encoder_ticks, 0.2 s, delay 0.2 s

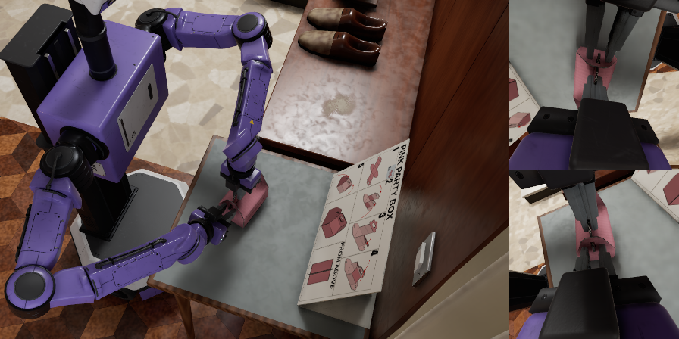R joints 95 80 70 130 -47 -36 -44, 422 -127 835, 21 81 -55, 97 -25 0, 20. L joints 107 6 79 89 -43 -97 4, 437 -73 860, 0 -1 -100, -97 26 0, 3. Torso joints 613. Base. Camera 632 -706 2052, -13 51 -85, 94 32 5
3131,2960,2841,3524,1512,1636,1553,20,3270,2122,2942,3061,1564,946,2093,3,613,0,0,2048

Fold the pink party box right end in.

3132,2961,2842,3523,1516,1636,1550,20,3270,2119,2940,3060,1563,945,2094,0,613,0,0,2048
